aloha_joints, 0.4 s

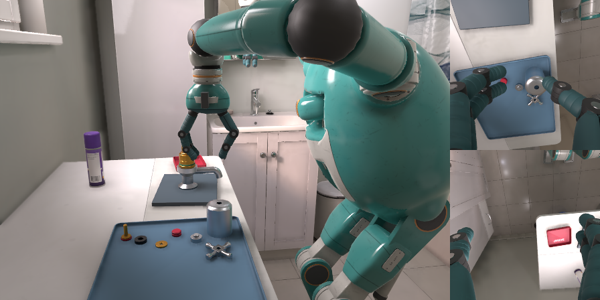R joints -59 105 124 124 -52 111 142, 275 -343 329, 0 0 -100, 0 100 0, 126, tips 0 -75 146, 12 74 147, -12 74 147. L joints 111 77 -74 119 -78 88 -124, 441 199 160, 0 -1 -100, -98 20 0, 44, tips 0 30 145, 12 -31 146, -12 -31 146. Torso joints 400. Base. Camera 469 931 374, -8 -96 -28, -100 9 0
[1.939, 1.340, -1.300, 2.081, -1.365, 1.527, -2.159, 0.35, 0.000, 0.030, 0.145, 0.012, -0.031, 0.146, -0.012, -0.031, 0.146, -1.035, 1.831, 2.167, 2.171, -0.916, 1.941, 2.484, 1.00, 0.000, -0.075, 0.146, 0.012, 0.074, 0.147, -0.012, 0.074, 0.147, 0.400, 0.000, 0.000, 0.000]

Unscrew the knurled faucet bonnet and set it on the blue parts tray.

[2.017, 1.102, -1.257, 1.920, -1.343, 1.615, -2.348, 0.41, 0.000, 0.035, 0.145, 0.012, -0.034, 0.147, -0.012, -0.034, 0.146, -1.034, 1.830, 2.167, 2.171, -0.915, 1.941, 2.483, 1.00, 0.000, -0.075, 0.146, 0.012, 0.074, 0.147, -0.012, 0.074, 0.147, 0.400, 0.000, 0.000, 0.000]
